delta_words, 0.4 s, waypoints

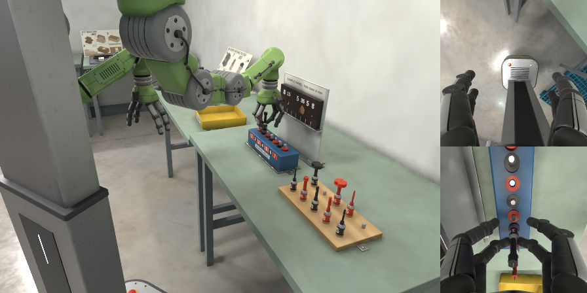R 189 467 1152, 0 100 1, -94 1 -35, 45, tips 18 -31 147, 18 30 147, -18 13 141, -18 -13 142. L -258 420 1022, 0 100 0, 86 0 -51, 126, tips 18 74 147, 18 -74 147, -18 -74 147, -18 74 147. Base. Camera 588, 0 44 90, 100 0 0

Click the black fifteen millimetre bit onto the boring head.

R left 1 down 19 near 2 tipnear 1 open 1i500500500m500486494r500514494 L right 0 tipaway 0 B500500500
